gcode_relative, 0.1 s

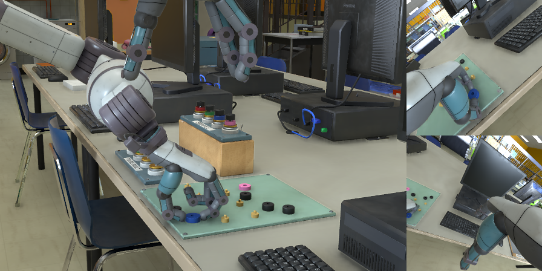R 585 -420 342, 0 0 -100, 100 0 0, 119, tips 21 -14 152, 30 130 154, 6 130 155. L 653 -104 -1, 4 0 -100, -100 3 -4, 13, tips 24 -34 133, 26 -81 135, 9 -54 89. Base. Camera 459 -1159 428, 19 95 -23, 98 -20 1

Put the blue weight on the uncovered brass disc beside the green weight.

T2 G91 G1 X-0.2 Y0.0 Z2.1 A0.0 B0.0 C0.0 S0.0
